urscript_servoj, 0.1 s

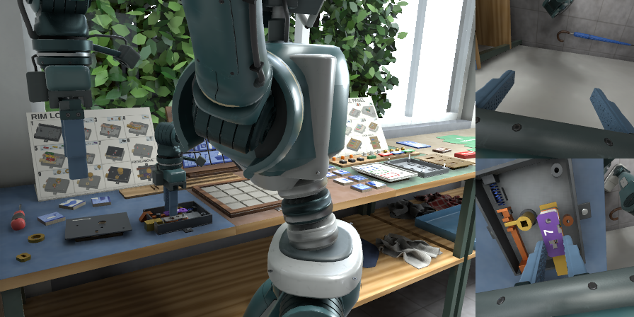R joints 75 53 -99 126 -111 79 -149, 334 -188 50, 1 0 -100, -70 71 -1, 25. L joints 18 128 4 137 133 -79 78, 252 299 319, -1 -1 -100, -64 76 0, 110. Torso joints 406. Base. Camera -84 737 452, 24 -94 -25, -97 -25 2
servoj([1.3026, 0.9309, -1.7326, 2.2041, -1.9365, 1.3714, -2.5994]) # right
rq_move(196) # right
servoj([0.3091, 2.2372, 0.0685, 2.3915, 2.3205, -1.3839, 1.3602]) # left
rq_move(0) # left
set_torso([0.406])
set_base([0.000, 0.000, 0.0000])

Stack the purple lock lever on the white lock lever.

servoj([1.2879, 0.9250, -1.7409, 2.1960, -1.9561, 1.3600, -2.5952]) # right
rq_move(254) # right
